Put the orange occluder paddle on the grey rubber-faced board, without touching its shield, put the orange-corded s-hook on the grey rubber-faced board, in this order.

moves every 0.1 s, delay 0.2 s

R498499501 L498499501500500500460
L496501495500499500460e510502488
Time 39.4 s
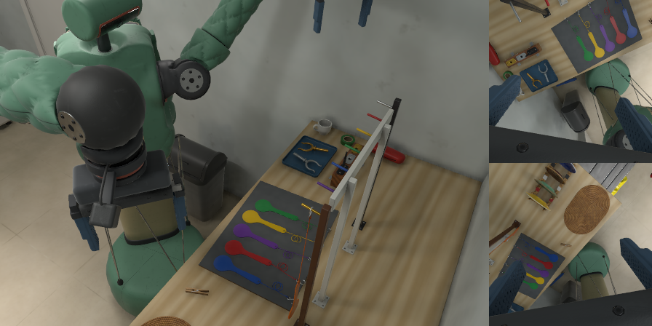C543 R465615339500600500404500471110e364585412 L561603482500600500404500471110e536580603

L493504487501497500460e519505480
L490509476501495501460e518499471
L488513466502493502473e512492463
R497499501 L485516459502491502500e517495456
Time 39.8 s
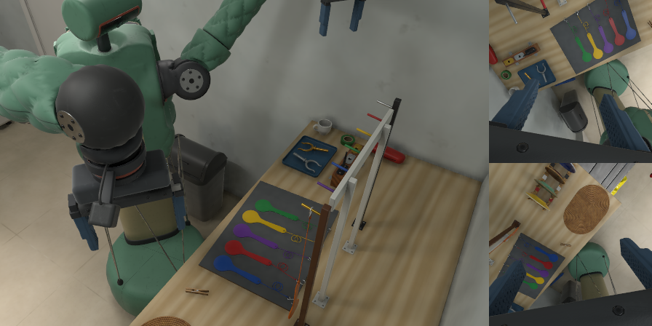C543 R465615339500600500404500471110e364585412 L560604478500600501405500468060e539581600

L482518455502490501500e518496452
L482518453502490501500e520498449
R498498502 L482518453502490502500e516497446
L483519454501490502500e516501446
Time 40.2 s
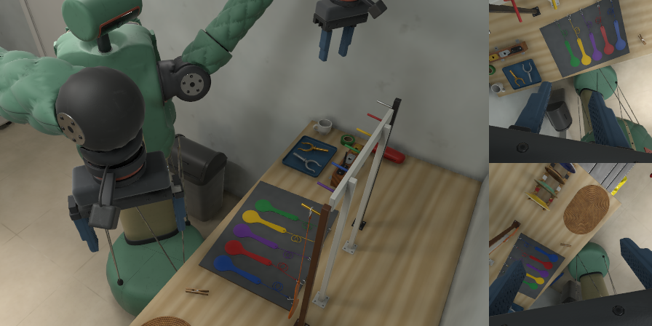C543 R465615338500600500404500471110e363585412 L554612460497600504411499455044e544578585

L482519453501490502500e519506443
R498498502 L483518454502490502500e518508443
L483519453502490502500e515509441
L482519452501490502500e514512441
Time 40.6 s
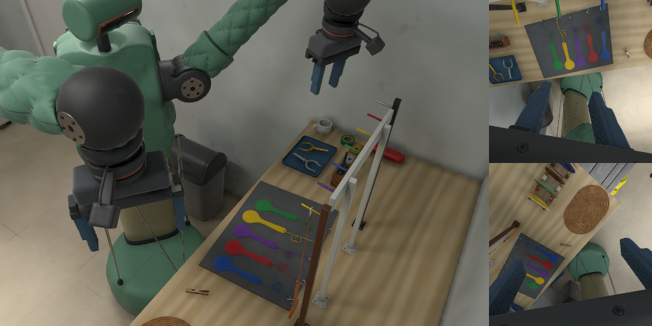C543 R465615338500600500404500471110e363585412 L547621439493600507418499443044e550578565

L482519452501490502500e512512441
L482518454502490502500e510513441
L481518453502490502500e509517439
L482518452502490502500e506519439
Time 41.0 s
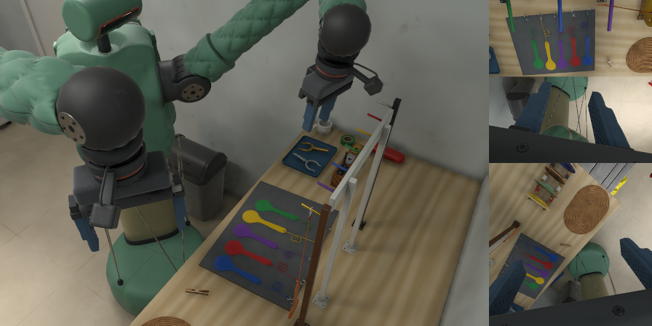C543 R465615338500600500404500471110e363585412 L540629418490599510428499431044e555582543

L483518453501490502500e503520441
L484517458501491502500e503521446
L487513466501492502500e502521453
R498498502 L490508477501494501500e500516464
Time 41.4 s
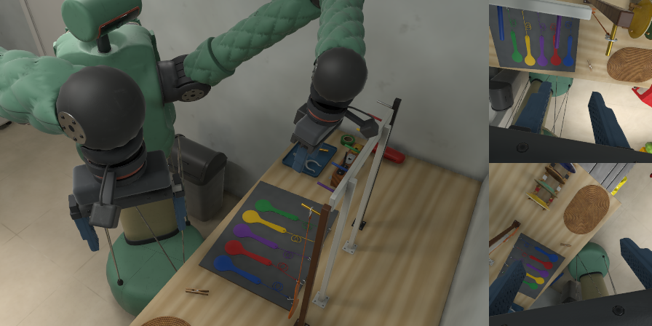C543 R465615338500600500404500471110e363585412 L533638398485598511439500421044e557588521

L493505486e500513473
L495501493499498500500e501510480
L497499498
hold
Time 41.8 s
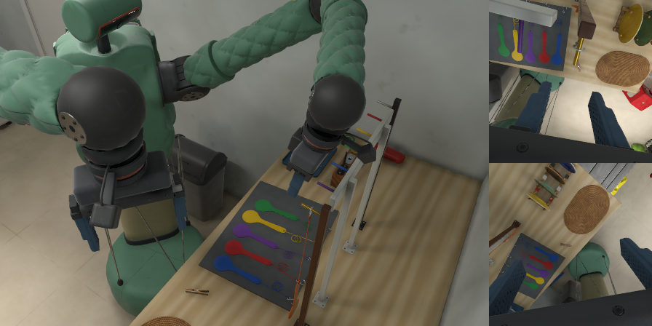C543 R465615338500600500404500471110e363584413 L530642388483598512445500417044e558594509

hold
L498499500
hold
hold
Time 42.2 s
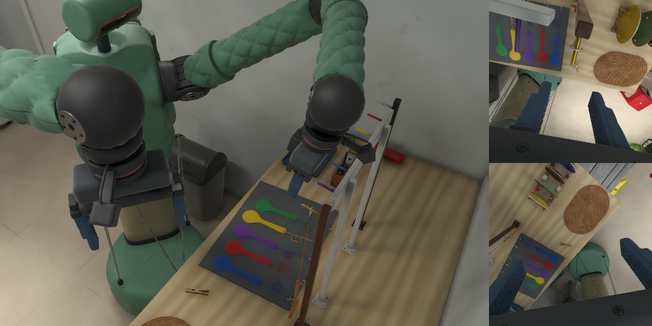C543 R465615339500600500404500471110e363584413 L530642388483598511445500416044e558595508

L497497502
hold
hold
hold
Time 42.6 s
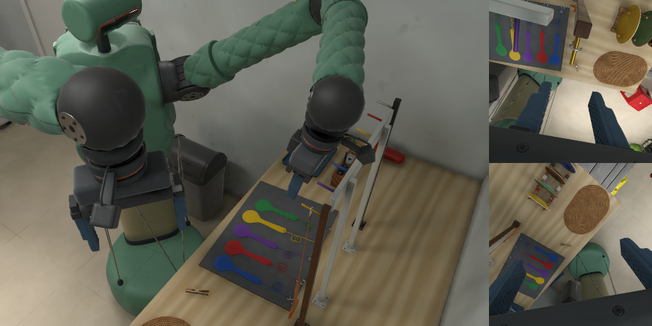C543 R465615338500600500404500471110e363585413 L529642388483598511445500416044e558595508

hold
L501502499
L505508497501501500500
L512516495
L516523493500501500500
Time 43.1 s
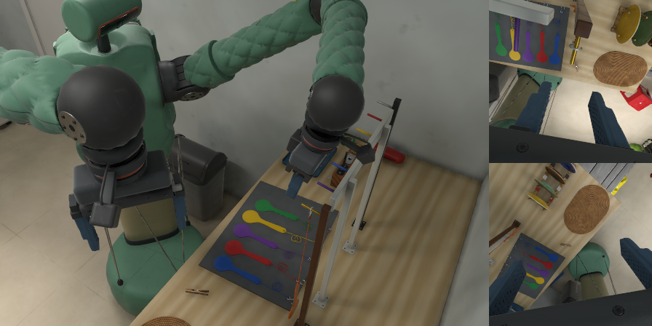C543 R465615338500600500404500471110e363585413 L530642387483598511445500416044e558595508

R498499501 L513522494
L507517497500501500500
L502512500
L499509501
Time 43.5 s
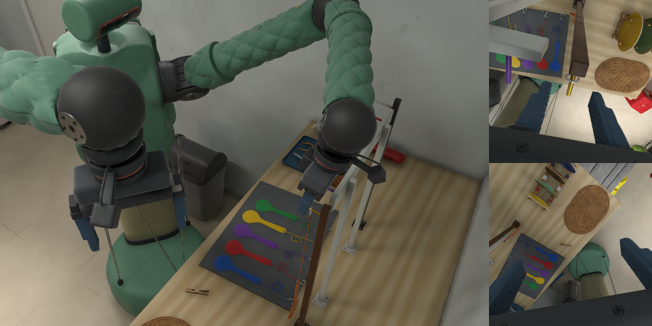C543 R465615338500600500404500471110e363585413 L536652384483598512444500417044e560599505

L498506501
L498504500
hold
hold
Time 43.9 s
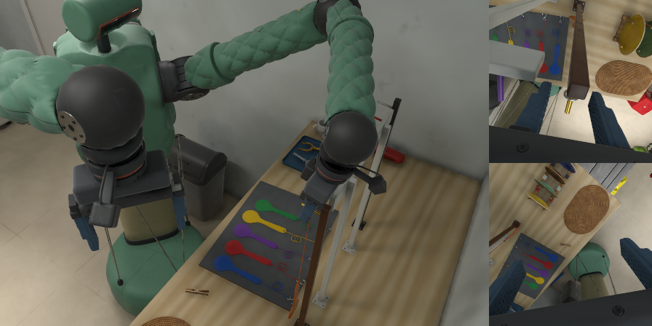C543 R465615339500600500404500471110e363584413 L537657384483598512443500418044e561600505

hold
hold
hold
hold
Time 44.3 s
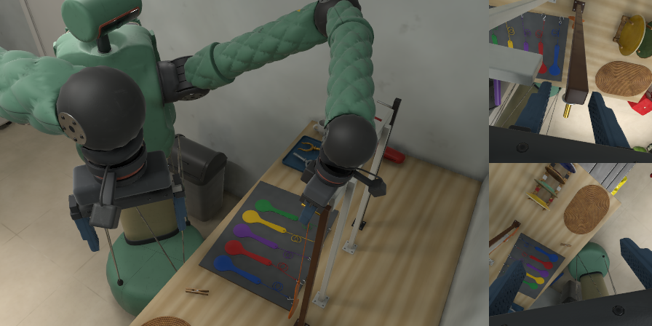C543 R465615338500600500404500471110e363585413 L537657384483598512443500418044e561600504

L498498502
hold
L499497502
hold
L498498501
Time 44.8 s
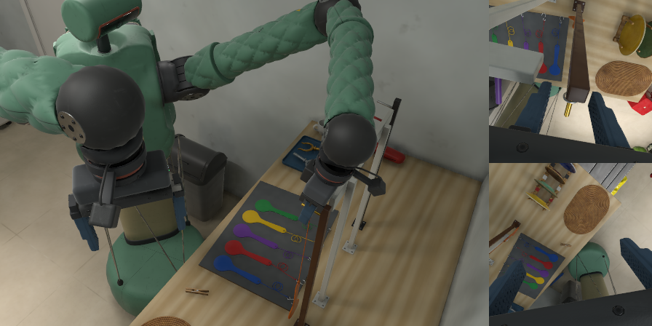C543 R465615338500600500404500471110e363584413 L537657384483598512443500418044e561600505

hold
L498498501500500500496
hold
hold
L498498501500500500496
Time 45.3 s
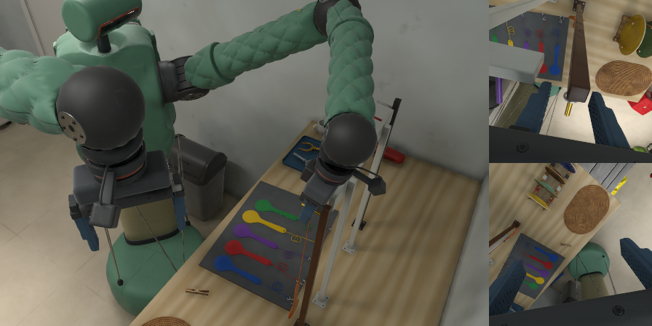C543 R465615338500600500404500471110e363584413 L537657384483598512443500418041e561600505

hold
L498498501500500500496
hold
L499499501500500500496
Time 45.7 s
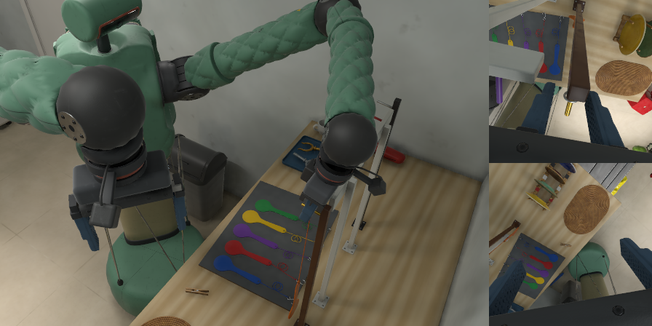C543 R465615338500600500404500471110e363584413 L537657384483598512443500418032e561600505

hold
L498498501500500500496
hold
L498498501500500499496
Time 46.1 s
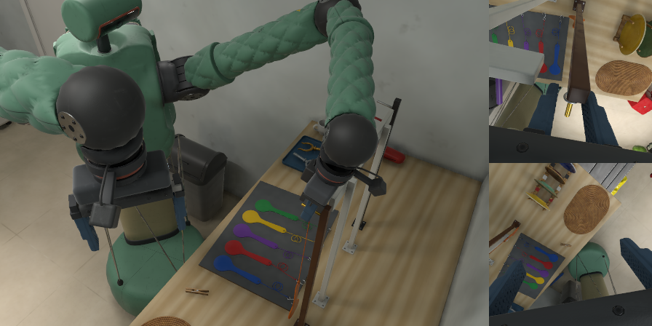C543 R465615338500600500404500471110e363584413 L537657384482598512443500418024e561600505

hold
L498498501500500500496
hold
L499498501499500500496
